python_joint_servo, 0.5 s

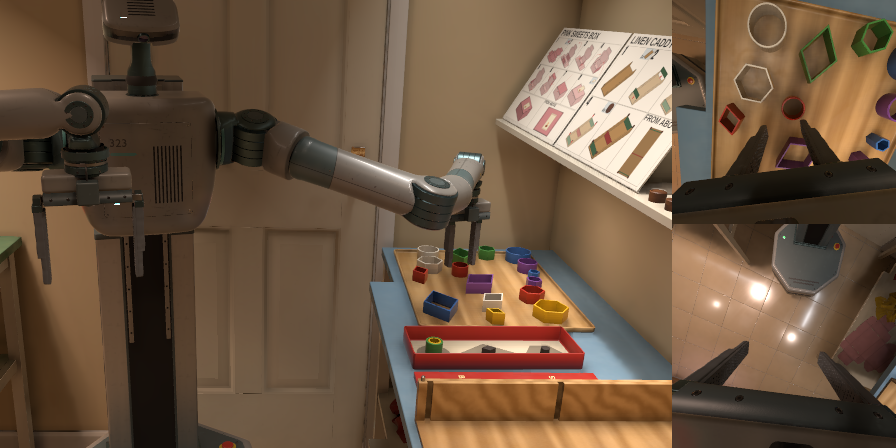R joints 105 33 -88 115 -74 94 -97, 509 -114 274, 0 0 -100, 0 100 0, 128. L joints 69 47 102 95 104 95 40, 82 802 59, 1 -1 -100, -4 100 -1, 60. Torso joints 669. Base. Camera 1619 -95 694, -90 32 -30, 32 95 4
right.servo_j([1.833, 0.576, -1.535, 2.012, -1.296, 1.635, -1.692])
right.gripper.move(0.128)
left.servo_j([1.212, 0.812, 1.783, 1.655, 1.814, 1.660, 0.696])
left.gripper.move(0.060)
torso.move(0.669)
base.move(0.000, 0.000, 0.000)

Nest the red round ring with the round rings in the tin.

right.servo_j([1.834, 0.575, -1.535, 2.009, -1.295, 1.637, -1.694])
left.servo_j([1.168, 0.889, 1.808, 1.567, 1.818, 1.649, 0.674])
torso.move(0.668)
